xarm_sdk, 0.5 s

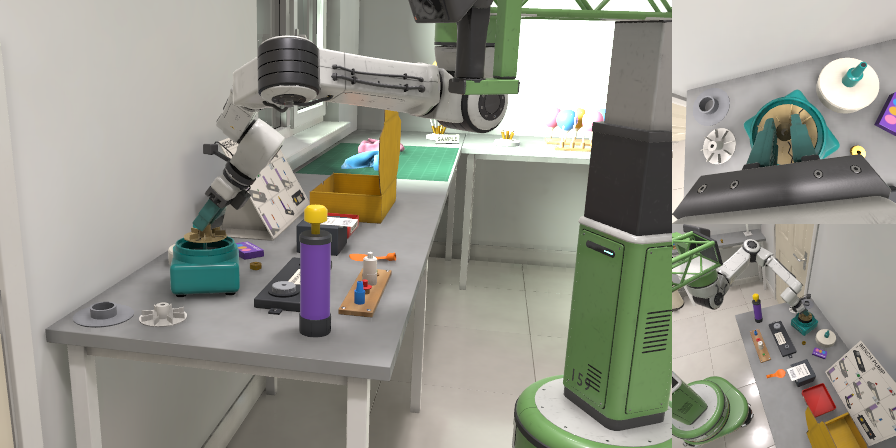R 787 -308 149, 51 -34 -79, -56 -83 0, 22. Base. Camera 989 1175 537, -31 -92 -26, -95 32 1
arm.set_servo_cartesian([787.5, -308.0, 149.3, -180.0, -38.0, -33.9])
arm.set_gripper_position(200)
base.move(0.0, 0.0, 0.0)

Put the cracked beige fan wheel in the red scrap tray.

arm.set_servo_cartesian([721.2, -369.2, 173.7, -180.1, -37.9, -37.7])
arm.set_gripper_position(0)
base.move(0.1, 0.0, 0.0)
